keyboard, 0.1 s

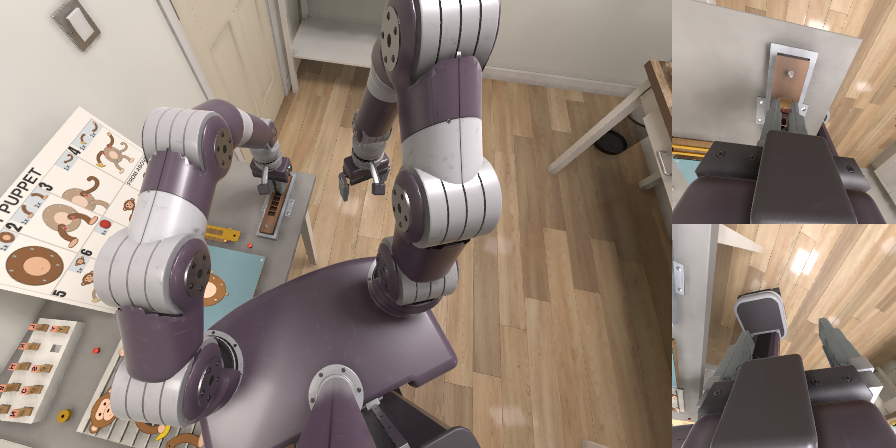R 69 636 395, 0 100 0, 92 0 40, 94. L -170 710 444, 0 100 0, 98 0 -21, 13. Base. Camera 760, 0 91 42, 100 0 0

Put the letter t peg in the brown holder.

L> z23
